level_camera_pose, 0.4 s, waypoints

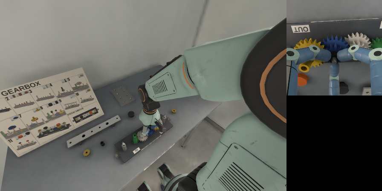R 30 517 292, 1 100 -2, -100 1 -5, 13, tips 0 -15 132, 13 7 132, -12 7 132. Base. Camera 569, 0 69 72, 100 0 0
R508629323501600498400501495013t500500500i500500500m500500500 B500500500

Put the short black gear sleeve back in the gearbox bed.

R508630323501600498400501495000t500502499i497498498m503499499
